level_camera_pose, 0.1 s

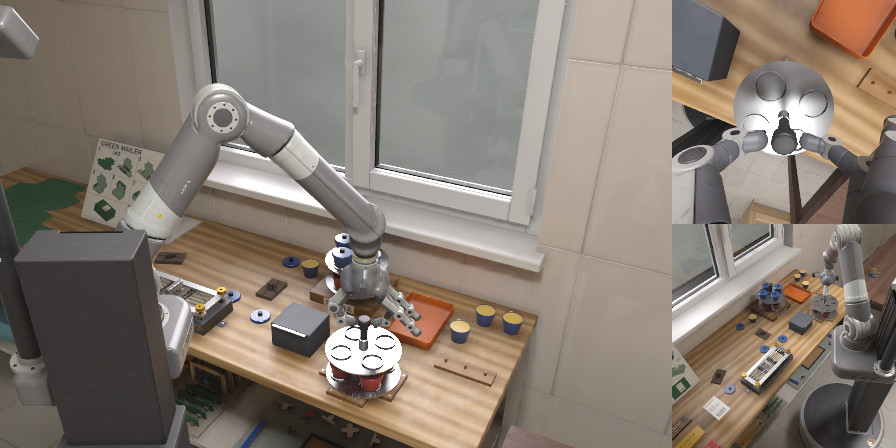R 64 936 1218, 0 100 0, 99 0 -10, 38, tips 0 -32 158, 30 125 157, 0 29 160, -30 124 157. Base. Camera 1098, 0 48 88, 100 0 0
R516734555500600500599500490038t500500500i500500500m500500500r500500500 B500500500

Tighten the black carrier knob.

R516734555500600500599500490035t500503500m500498500
